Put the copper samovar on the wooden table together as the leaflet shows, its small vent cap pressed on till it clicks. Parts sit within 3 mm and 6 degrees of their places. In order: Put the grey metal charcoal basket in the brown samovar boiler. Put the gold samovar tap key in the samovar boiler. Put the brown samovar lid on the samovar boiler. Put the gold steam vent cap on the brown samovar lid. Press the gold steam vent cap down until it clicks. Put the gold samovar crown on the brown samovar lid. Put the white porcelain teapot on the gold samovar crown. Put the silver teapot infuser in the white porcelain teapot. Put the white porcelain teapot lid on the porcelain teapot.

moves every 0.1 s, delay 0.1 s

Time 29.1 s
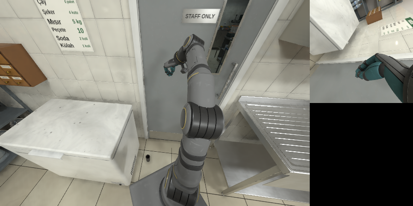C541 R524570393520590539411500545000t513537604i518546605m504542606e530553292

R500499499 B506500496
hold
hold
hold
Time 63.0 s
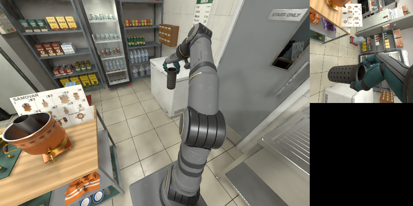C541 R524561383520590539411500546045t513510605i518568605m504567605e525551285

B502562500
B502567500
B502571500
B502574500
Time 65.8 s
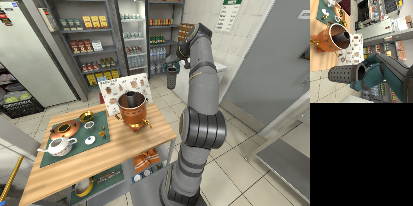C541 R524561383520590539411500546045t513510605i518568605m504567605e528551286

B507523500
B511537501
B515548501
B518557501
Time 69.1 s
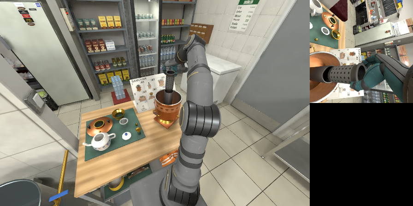C541 R524570394516591537411497546045t513510605i518568605m504567605e530554294

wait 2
R500502500
R501505500
R501509500
R501510500
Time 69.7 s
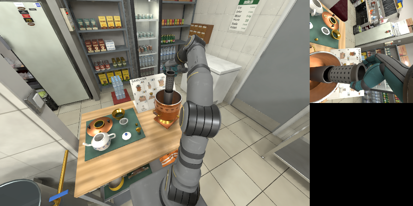C541 R524571393516591537411497546045t513510605i518568605m504567605e530554294

R501511500
R500510500
R500509500
R500508500
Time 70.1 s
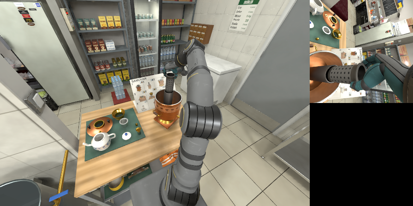C541 R524574393516591537411497546045t513510605i518568605m504567605e530553292

R500506500
hold
hold
hold
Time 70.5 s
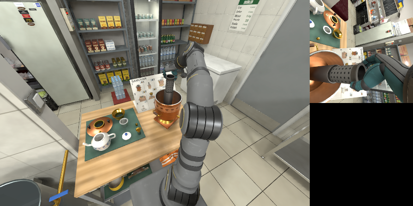C541 R524576393516591537411497546045t513510605i518568605m504567605e530553292

hold
R500506500
R500513500
R500523500
R500529500
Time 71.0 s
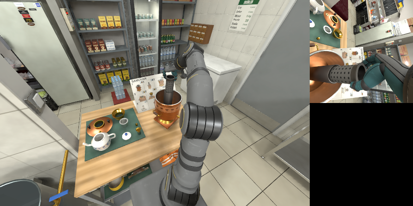C541 R524579393516591537411497546045t513510605i518568605m504567605e529553291

R500534500
R500535500
R500533500
R500528500
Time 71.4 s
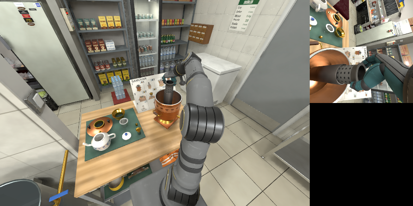C541 R524589393516591537411497546045t513510605i518568605m504567605e529552289

R500521500
R500515500
hold
R500504501
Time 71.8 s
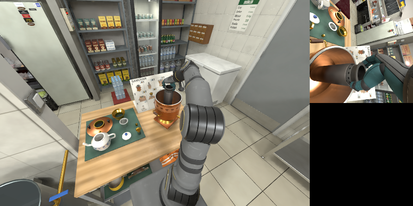C541 R524596393516591537411497546045t513510605i518568605m504567605e529552289

hold
hold
hold
hold
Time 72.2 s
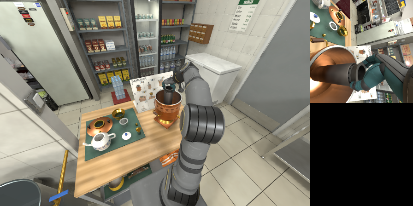C541 R524597394516591537411497546045t513510605i518568605m504567605e529552289

R500500500t500510499i500493499m500496499
R500501500t501500500i500499500m500499500
R500502500t500499500i500501500m500501500
R500503500t500499500i500502500m500502500
Rt499499500i500502500m500502500
R500502500t500498500i500503500m500503500
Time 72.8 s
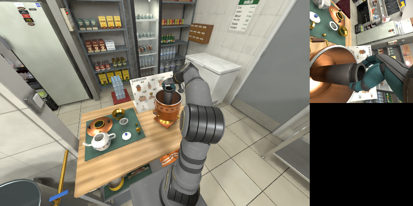C541 R524597393516591537411497546050t513507604i518570605m504570605e529552289

Rt499496500i500505500m500505500
Ri500505500m500505500
Rt499498500
Rt499500500m499501500
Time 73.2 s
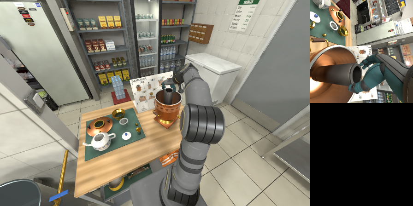C541 R524598393516591537411497546058t512504604i518575605m504575605e529552289

Rt500501500i500499500m500499500
Rm500499500
Rt500497500i500503500m500503500
Rt500491500i500509500m500509500
Rt500489500i500509500m500512500
hold
Ri500504500
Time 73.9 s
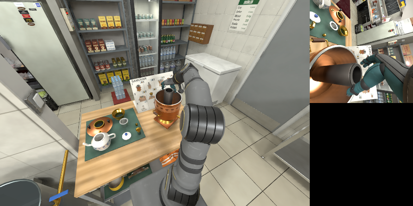C541 R524598393516591537411497546077t512494604i518584605m504584606e529552289

Rm500501500
hold
R500494501
R500486501
R499476500500501500500
R495469497500502500500
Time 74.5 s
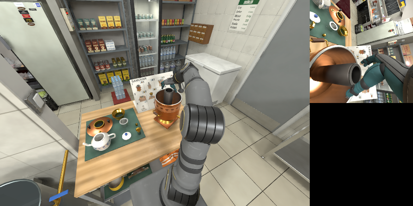C541 R524596393516591537411497546080t512492604i518587605m504587605e529552289

R484466490501506501500
R470466481501509501500
R456474472501512502500
R448484467501513502500
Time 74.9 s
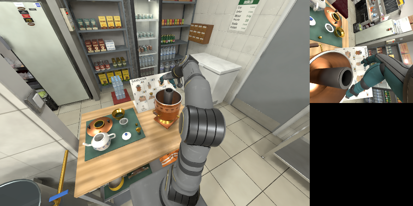C541 R521587391518591537413496550080t512492604i518587605m504587605e527551286

R444503464501515502500
R444521465501515503500
R448538467501516503500
R452549470501515503500
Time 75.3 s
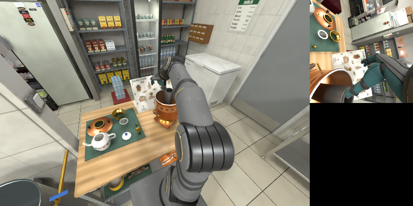C541 R503586379521591535423493564080t512492604i518587605m504587605e523550270

R458557473501515502500
R460561475501514502500
R463564476501514502500e479504488
R463564477501514503500e471505491
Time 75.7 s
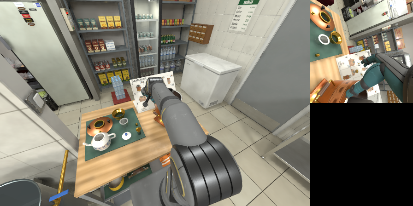C541 R490603371525591532435491575080t512492604i518587605m504587605e519550263

R464564477502514503500e460508491
R464565478501514503500e449513491
R465565478501513503500
R468564480500512502500
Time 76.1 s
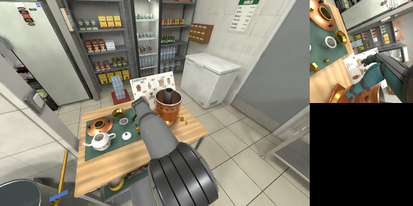C541 R479623363527591531447487584080t512492604i518587605m504587605e505554260

R474559483500510502500
R480551487500508501500
R488539491
R493527495
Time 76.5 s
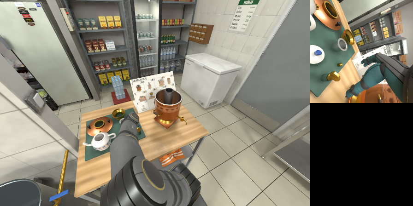C541 R471640358529591528457486589080t512492604i518587605m504587605e489562257

R497516498499501501500
hold
hold
hold
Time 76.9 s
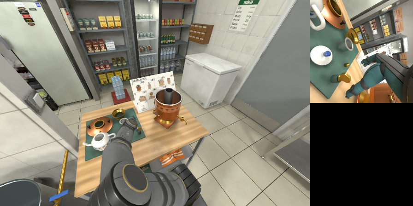C541 R469646357529592527458487590080t512492604i518587605m504587605e487564257

hold
R503504502t500504500i499497500m500498499
R505510504t500510500i499491500m500492499
R508517505t500513500i500488500m500488500
R508522506t500512500i500489500m500487501
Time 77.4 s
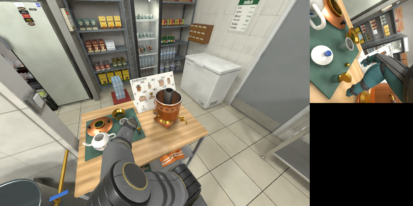C541 R470647357529592527458487590069t513499604i517580605m504582605e485565259

R506524504t500513500i500488500m500487501
R504524503t500514500i500488500m500488500
R502521501t500508500i500489500m500488500
R501517501i500495500m500494500
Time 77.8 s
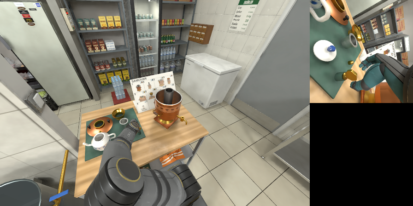C541 R472654358529592527458487590038t512515605i518565605m504566606e481568262

R501511501t500503500i500496500m500496500
Rt500499500i500499500
Rt501505499i500495499m500497499
Rt500501500i500499500m500499500
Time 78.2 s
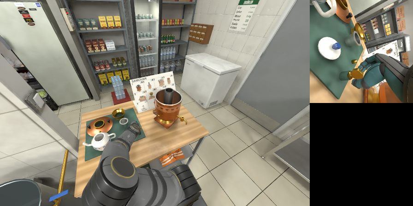C541 R472658359529592527458487590031t513517605i518560605m504560606e480569262

Rt500505499i500497499m500498499
Rt500500501i500501500m500501500
Rt500501500i500498500m500497500
Rt500503500i500497500m500496500
Rt500505500i500497500
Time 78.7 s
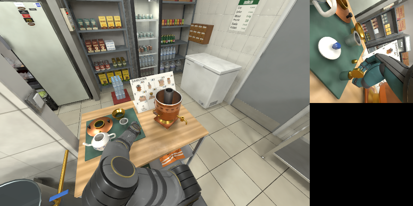C541 R472658359529592527458487590024t513520604i517557605m504557605e480569262

Ri500496500m500495500
Rt500504500m500496500
Rt500504500i500496500m500496500
Rt500504500i500496500m500495500
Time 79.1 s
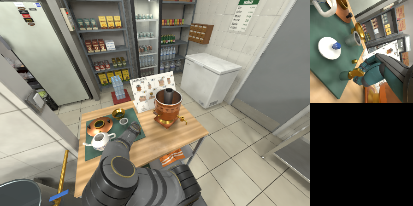C541 R472658359529592527458487590014t513526604i517553605m504552605e480569262

Rt500504500i500496500
Rt500504500i500496500m500495500
Rt500504500i500496500m500495500
Rt499500500i500496500m499500500
